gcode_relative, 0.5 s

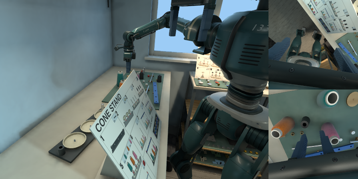R 294 -544 982, 0 -1 -100, -55 -84 1, 32. L 352 -9 1257, 0 0 -100, 0 -100 0, 110. Base. Camera 689 350 1295, -40 -81 -42, -90 43 3

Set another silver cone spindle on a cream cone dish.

T1 G91 G1 X-87.9 Y-84.7 Z-0.6 A0.6 B0.6 C30.9 S31.9
